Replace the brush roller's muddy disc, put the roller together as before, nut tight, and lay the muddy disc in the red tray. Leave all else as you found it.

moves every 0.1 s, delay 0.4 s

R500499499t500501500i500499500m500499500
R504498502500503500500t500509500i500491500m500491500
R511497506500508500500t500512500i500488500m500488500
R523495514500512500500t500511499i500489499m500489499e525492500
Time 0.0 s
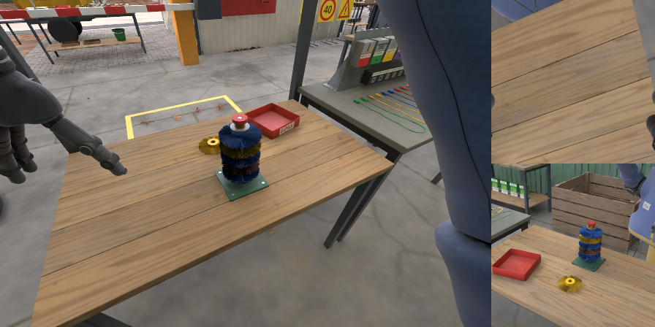C543 R418562320500600500400500496152t500408677i515590678m485590678e526455335

R537493523500515500500t500508499i500490499m500490499e539485497
R547490528500517500500t500506500i500489500m500489500e548491503
R550490531500517500500t500506500i500488500m500488500e551499508
R550491533500516499500t500506500i500488500m500488500e550502508
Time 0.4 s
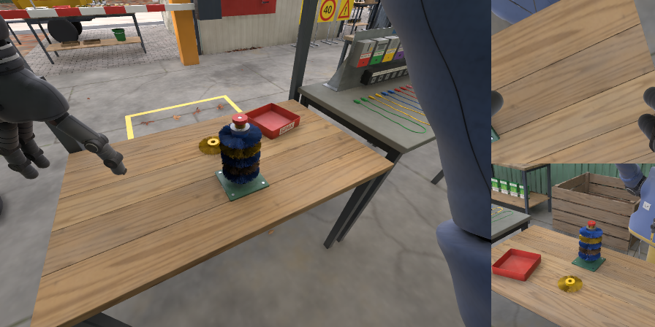C543 R422562323500600500400500504138t500419677i515579679m485579679e529456336

R550490533500515499500t500507500i500488500m500488500e548498502
R549490532500515499500t500508500i500488500m500488500e546487488
R549490531501515499500t500509500i500488500m500488500e544487485
R549489531501515499500t500509500i500488500m500488500e543496492
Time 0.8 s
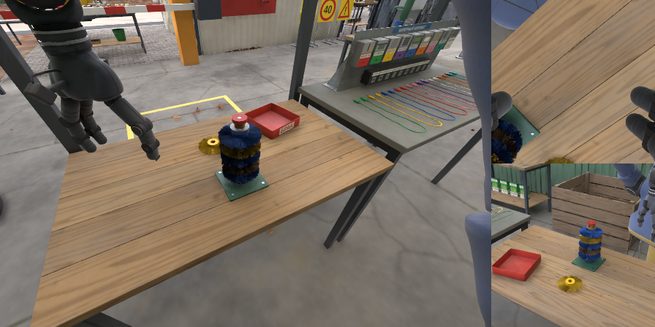C543 R442558336499600500404499528115t500427677i515566678m485566678e548452337

R549490532500515499500t500509500i500488500m500488500e542502496
R549491533500515499500t500509500i500489500m500489500e537493485
R549490532501516499500t500510500i500495500m500495500e533489480
R547489529501517499500t500511500i500496500m500496500e532495486
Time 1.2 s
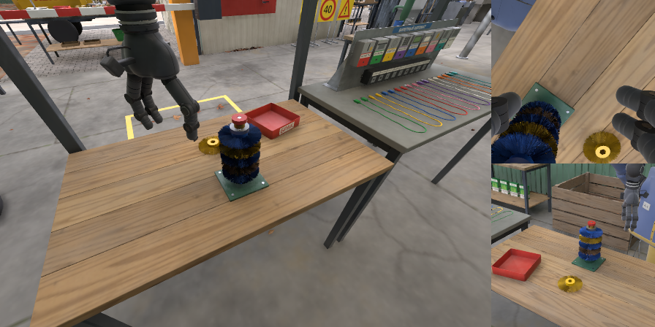C543 R464554350499600500413499550091t500437677i515551678m485551678e570448334

R545490529501516499500t500512500e530502492
R537493525500515499500t500501500e523504496
R524495517500513499500t500506499i500493499m500493499e512499494
R511496508501509499500t500505500i500499500m500499500e503495493
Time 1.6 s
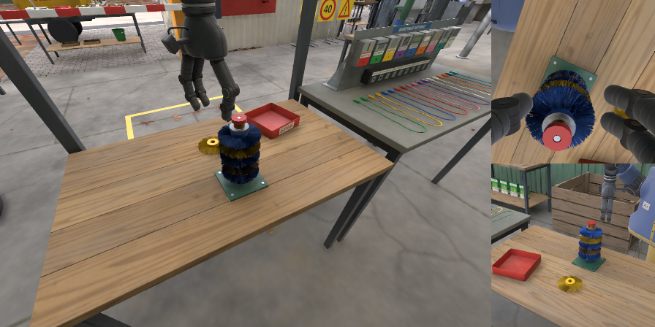C543 R486550365499600500428500569068t500449677i515540678m485540678e588446328

Rt500507499i500496499m500496499
Rt500512498i500493499m500493499
R499500499t500501500i500502500m500502500
Rt500497501
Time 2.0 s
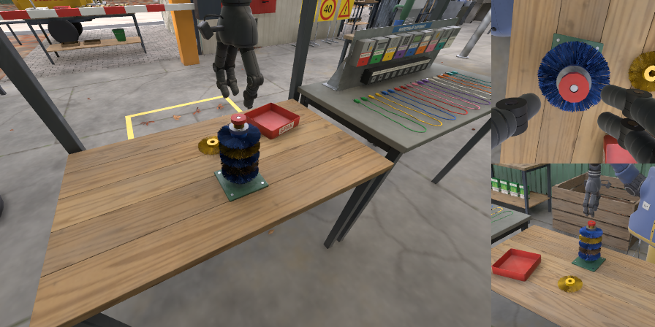C543 R499548374499600499442500582059t500456677i515537678m485537678e598447325

R498505498
R497515497
R496525497
R497532497e501515516
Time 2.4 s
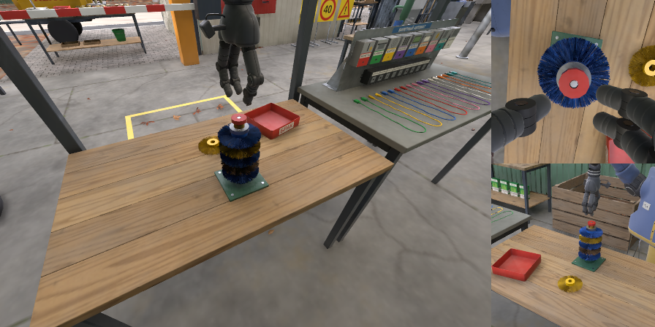C543 R500548375500600500445500584046t500465676i515534677m485534677e598446324

R498530498e501513514
R498521497
R499510498
hold
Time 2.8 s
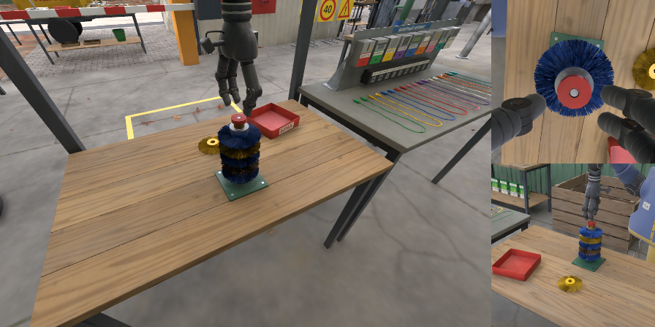C543 R500554374500600500445500584053t500461677i515537678m485537678e598449328

hold
Rt500505500i500496500m500496500
Rt500512500i500489500m500489500
Rt500512500i500489501m500489501
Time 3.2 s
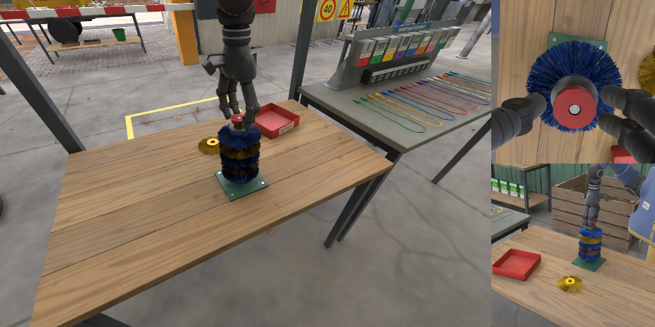C543 R499564374500600500445500584053t500461677i515537678m485537678e599453332

R499499499t500507500i500494501m500494501
Rt500505498i500498499m500498499
Rt500514494i500491496m500492496
Rt500523491i500484494m500485494
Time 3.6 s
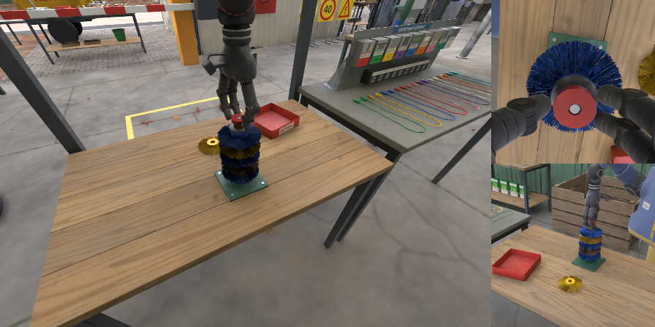C543 R499564374500600500445500584044t500466677i515533678m485533678e599453332

Rt500523491m500485495
Rt500525491i500482495m500483495
Rt500524491
Ri500482494
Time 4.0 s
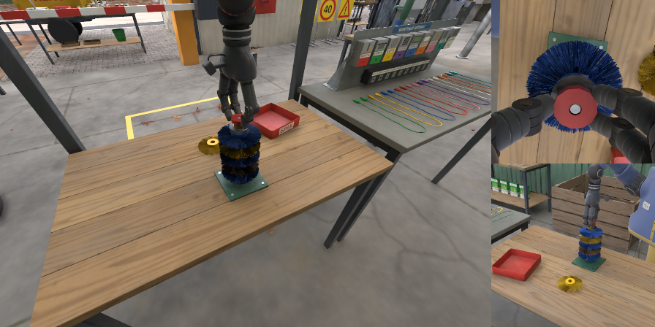C543 R499564374500600500445500584033t500472676i515528677m485527677e599453332

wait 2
R498498499500480500500
R499498500500460500500e495492493
R498498499500453500500
R498498498500451500500i500480494m500487496e494490491
R498498498500450500500
R498498497500450500500e493490491
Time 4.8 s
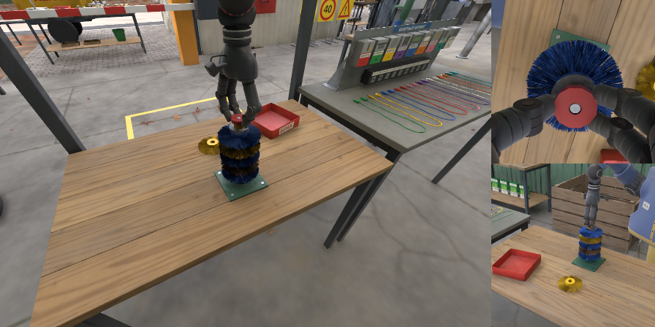C543 R499565374500600500430500571031t500473676i515528677m485524677e599453331

R498498497500451499500
R498498497500451499500e492490491
R499498497500451500500
R499498497500451500500e493489490
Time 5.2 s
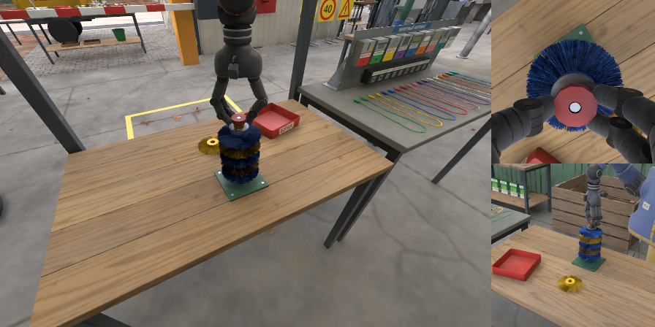C543 R499564374500600500400500507031t500473676i515528677m485524677e596448327

R499498497500450500500
R499498497500450499500e490489489
R500498498500449499500
R500498498500450500500e490489488
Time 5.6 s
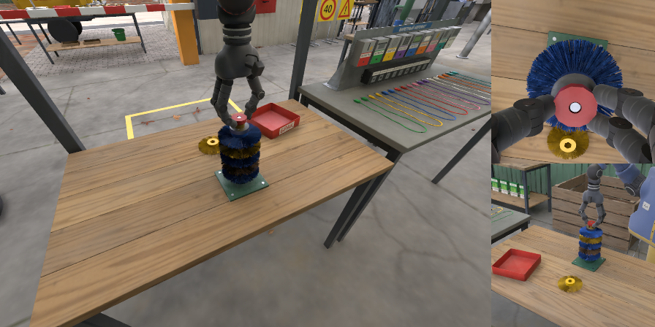C543 R499564374500600500421500438031t500473676i515528677m485524677e594443323

R500498498500449500500
R501498498500450500500e489489488
R501498499500450500500
R501498499500449500500
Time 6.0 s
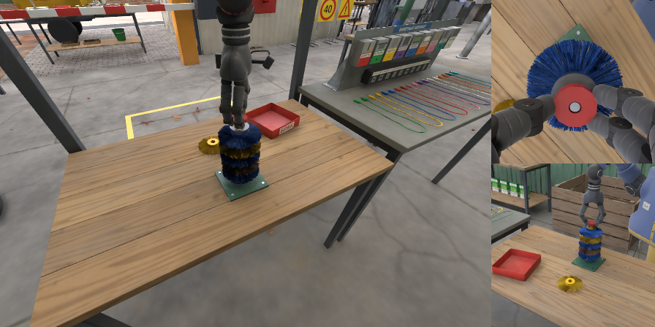C543 R499564374500600500485500401031t500473676i515528677m485524677e589438318

R501498499500449500500e487490487
R501498499500450500500
R501498499501450500500
R501498500501450500500e485490486
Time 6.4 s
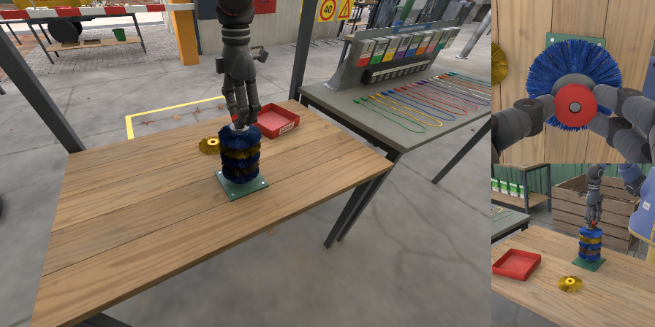C543 R499564374500600500557500418031t500473676i515528678m485524677e585433313

R501498500500450500500
R500497500500449500500
R500498501500449500500e484491487
R500498501500450500500
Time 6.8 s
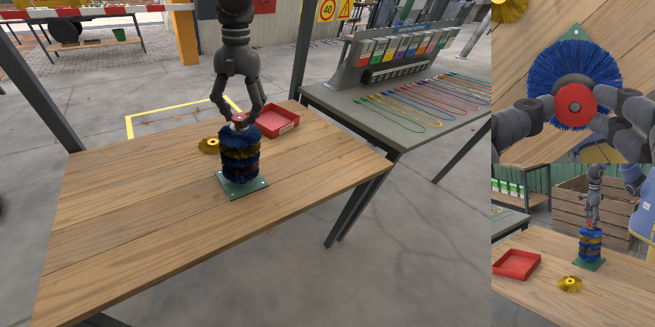C543 R499564374500600500598500480031t500473676i515528677m485524677e580429307

R500497501501449500500
R500497501500453500500t500518494i500485495m500490497
R499497501500470500500t500506498i500495499m500497499
Rt500499500i500501500m500501500e501501502
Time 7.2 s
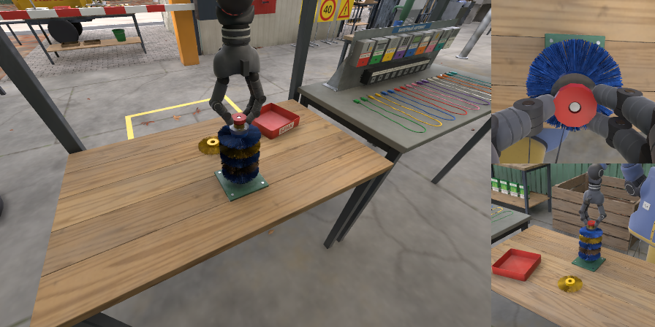C543 R499564374500600500585500553031t500473676i515528678m485524677e572425301

R498498500t500498500i500502500m500502500
Rt500498500i500503500m500504500
Rt500497500i500505500m500504500
Rt500495500m500508500
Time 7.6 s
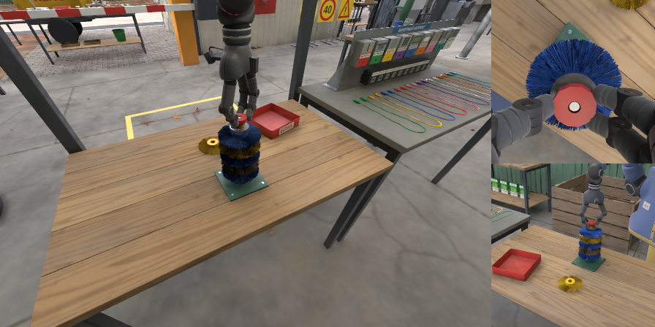C543 R499564374500600500545500589032t500471676i515528678m485524677e567422296

hold
Rm500505501
hold
R499499499500503500500e506503506
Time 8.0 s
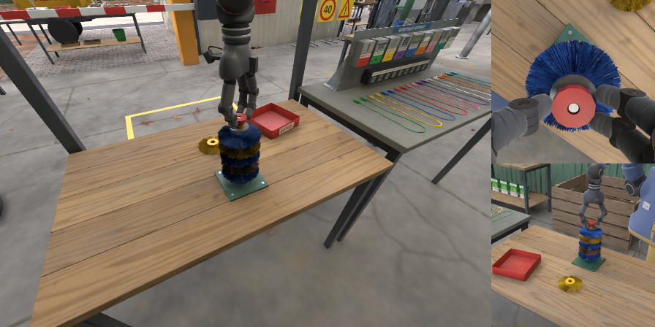C543 R499564374500600500545500589039t500468676i515532678m485528677e568423297

R499499499500520500500e529516526
R498499499500538500500e551532548
R500500500500547500500e546534547
R500499500500549500500
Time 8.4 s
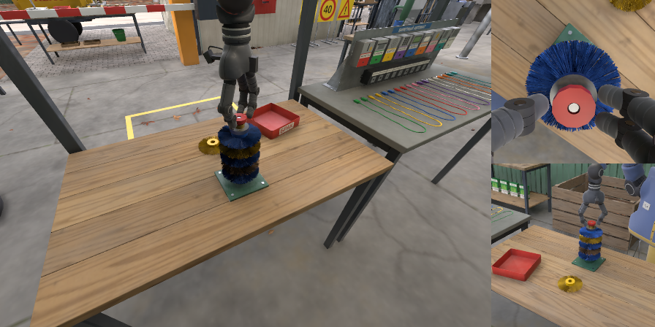C543 R499564374500600500546500589048t500464676i515534678m485535678e568423297

R497498498500550499500
R496498498500550499500
R498499499500550499500e508512514
R500500500500549500500
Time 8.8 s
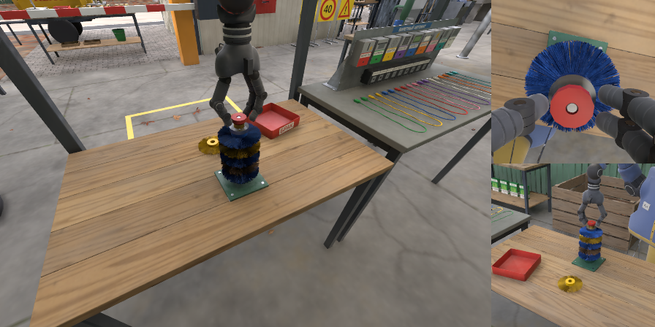C543 R499564374499600500587501550048t500464676i515534678m485535678e584432311

R499499500501549500500e508511513
R499499499500550499500
R499499499500550499500e507512512
R499500499500549500500
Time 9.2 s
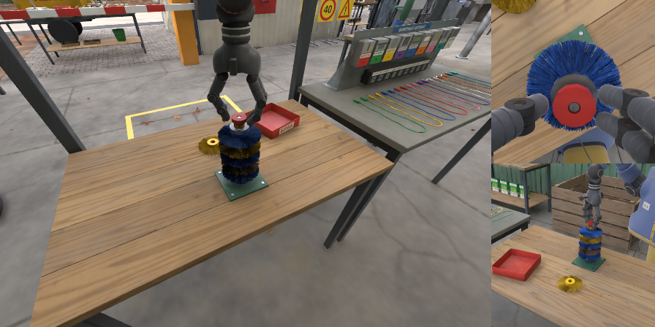C543 R499564374500600500597500477048t500464676i515534678m485535678e589438318

R499499499500548500500e507511511
R500499499500548500500
R499499499500548499500
R500499499500548499500e505511510
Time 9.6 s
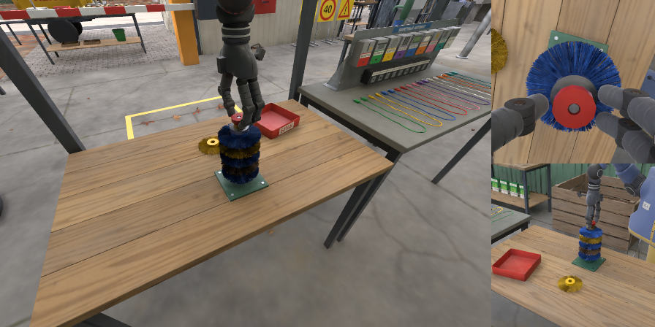C543 R499564374500600500555500416048t500464676i515534678m485535678e593443323

R499499499500546500500
R499499498501544500500e506510509
R499499498500542500500e502504504
R499499498500544500500e501503502
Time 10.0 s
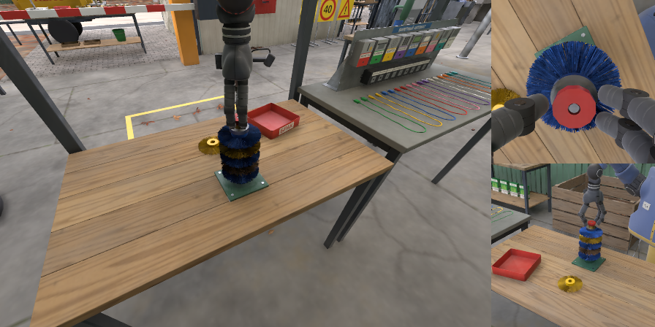C543 R499564374500600500484500401048t500464676i515534678m485535678e596448328

R499499499500547499500
R500499499500548500500e504511509
R499499499500548500500
R499498498500547500500e505511509
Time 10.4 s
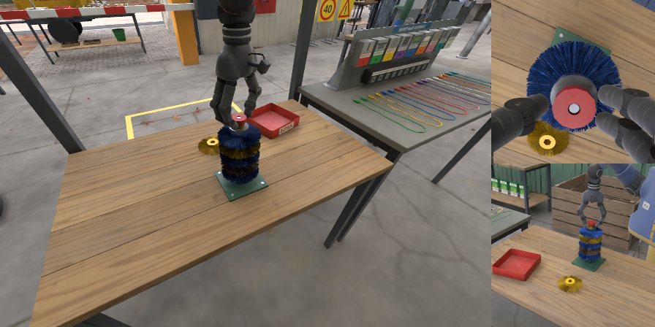C543 R499564374500600500426500432048t500464676i515534678m485535678e598451330

R499499498500548500500
R499499498500548500500e504510508
R499499498500548500500
R498499498500547499500
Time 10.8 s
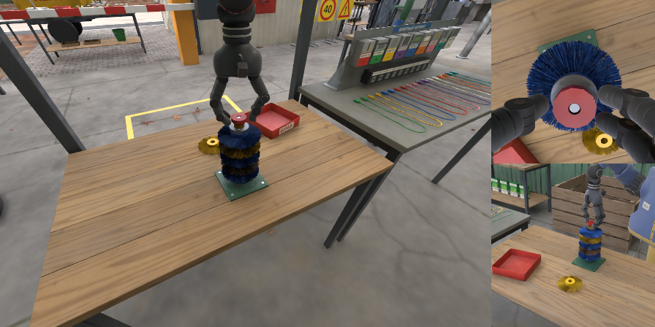C543 R499564374500600500400500498048t500464676i515534678m485535678e599455333

R498499499500540499500t500506500i500494500m500493500e501507506
R498499499500522500500t500512500i500489500m500488500e500498499
Rt500502500i500499500m500498500
Rt500508498i500494499m500494498e500497497
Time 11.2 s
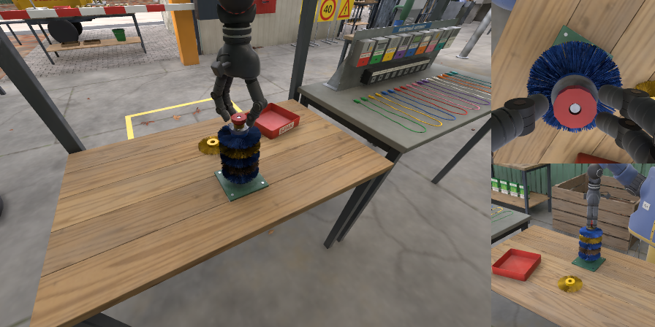C543 R499564374500600500424500565048t500464676i515534678m485535678e601459336

Rt500516494i500489496m500486495
Rt500524491i500482494m500480493
Rt500521492i500485495m500481494
Rt500516495i500489497m500485496
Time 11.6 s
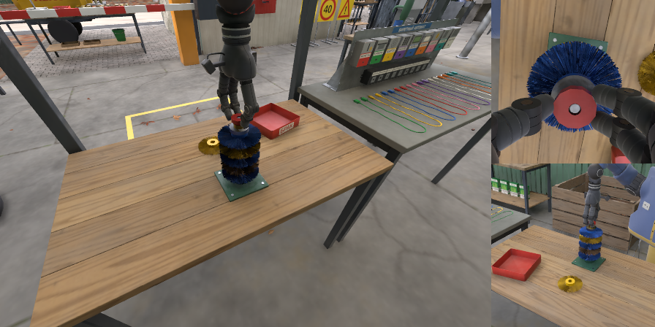C543 R499564374500600500446500584037t500470677i515529678m485530679e601459337

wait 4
R498497499
R498497498
hold
Rt500519493i500488496m500483495
Rt500521492i500486496m500481494
Rt500523491i500484495m500479493
R499497499500487500500
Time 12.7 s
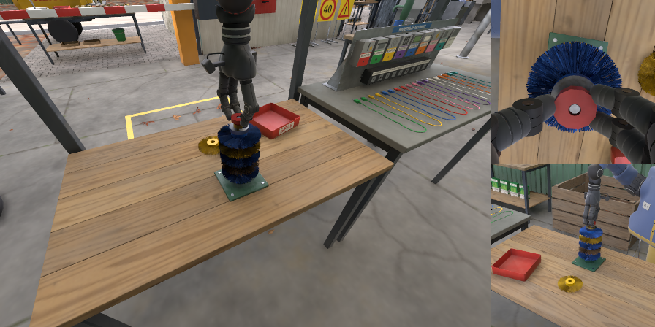C543 R499564373500600500445500584032t500472676i515525677m485528678e600458336

R499497499500468500500
R499497499500456500500e497491493
R499497499500452500500
R498497499500452500500e496490492
R498497499500452500500
R498497499500452500500e496490491
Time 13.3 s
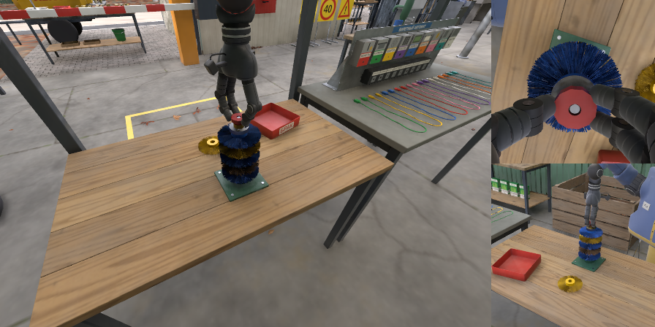C543 R499564373500600500428500569031t500473676i515525677m485528678e600458336

R498497499500452500500
R498496499500452500500
R498497499500452500500e496490491
R498497499500452500500
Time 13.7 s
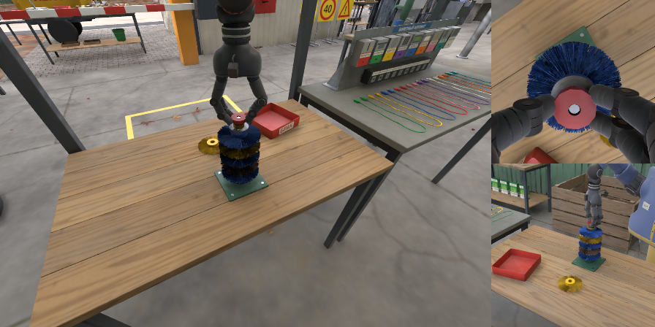C543 R499564374500600500400500504031t500472676i515524677m485527678e598453332

R497496499500452500500e495489490
R497497499500452501500e495489490
R497497498500452501500
R497496498500452500500
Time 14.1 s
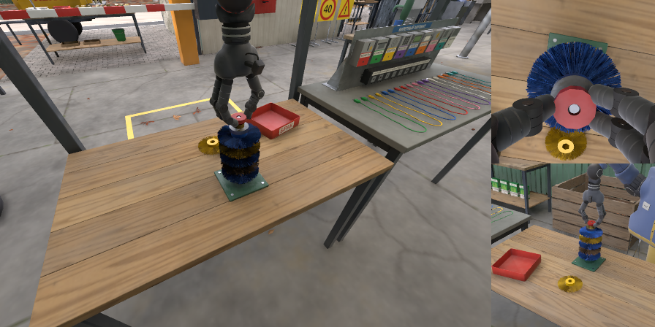C543 R499564374500600500423500437031t500472676i515524677m485527678e596448328

R497496498500451500500e492490489
R497497498500450500500e491488487
R497496498500450500500
R497496497500450500500
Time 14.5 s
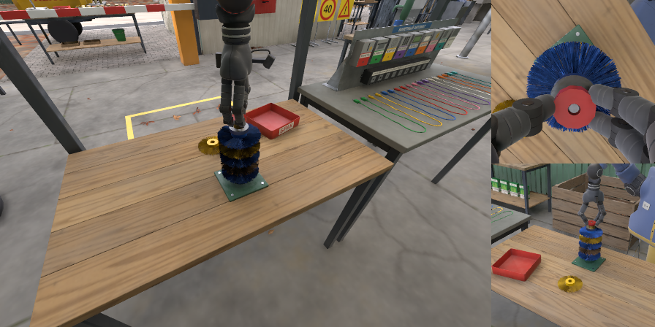C543 R499564374500600500484500401031t500472676i515524677m485527678e593444324

R498497497500450500500e492490488
R498497497500450500500
R498496497499450500500e490489488
R498496497499450500500e489489487
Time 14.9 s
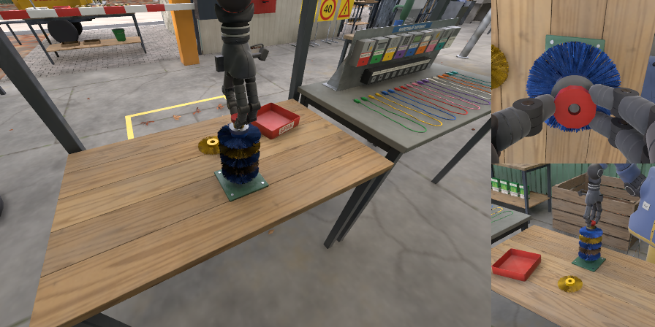C543 R499563374500600500548500412031t500472676i515524677m485527678e589439318

R498497497500450500500e489489487
R499496497500450500500
R499496497499450500500
R500496497499450500500e488491487
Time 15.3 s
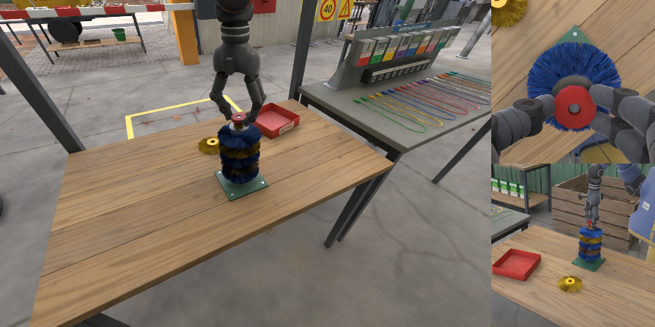C543 R499563374500600501595500469031t500472676i515525677m485527678e585434313

R500496497500450500500e486490485
R500496498500460500500t500513496i500491498m500489497
R500496498500480500500t500501500i500499500m500499500e500500500
R500497498500495500500t500499500i500501500m500501500e506503505
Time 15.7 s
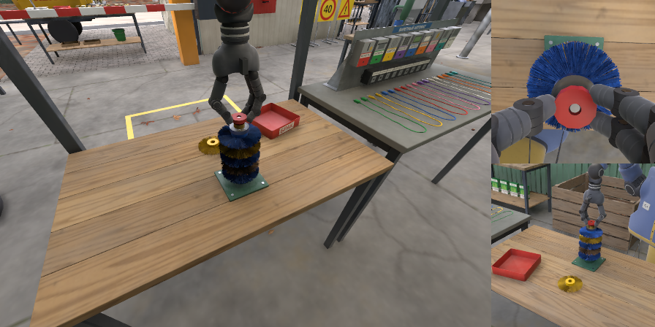C543 R498563374500600500586500552031t500473676i515525677m485528678e580430307

Rt500497500i500502500m500502500
Rt500497499i500503499m500503499
Rt500494499i500506499m500505499
Rt500495500i500507499
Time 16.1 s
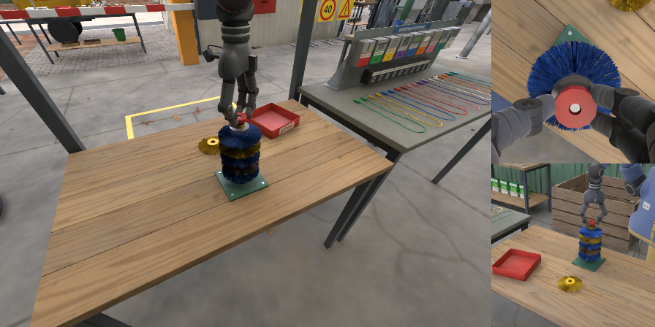C543 R499563374500600500545500589033t500472676i515526678m485529679e577427303

Ri500505500m500502500
R499499500500509500500i500502501e512510515
R498499499500529500500e526522529
R499499500500545500500
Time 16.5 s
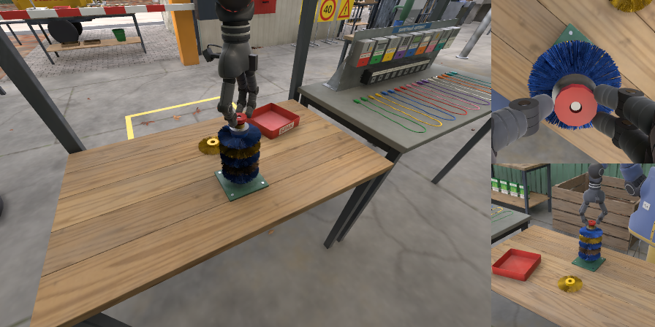C543 R499563373500600500545500589041t500468676i515530677m485532678e577427304

R499499500500550500500
R497498499500549500500
R498499498500549499500e508511515
R499499499500550499500
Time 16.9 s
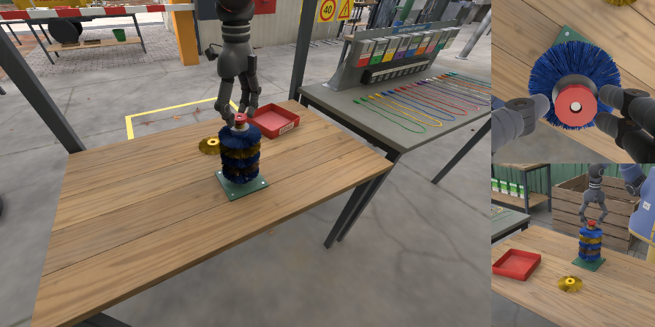C543 R499563374500600500562500579048t500465676i515535678m485535678e583431310

R499499499500550500500e509512513
R499499500500550500500
R499499500500550499500
R499499499501549499500e507511512
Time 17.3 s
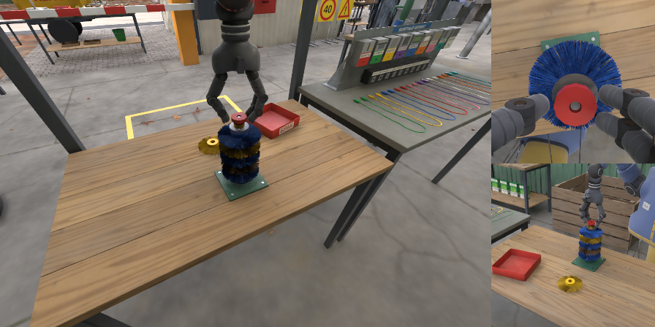C543 R498563374500600500599500515047t500465676i515535678m485534678e589437317

R499499499501547500500
R500499498500547500500e507511511
R500499499500548500500
R499499499500547500500
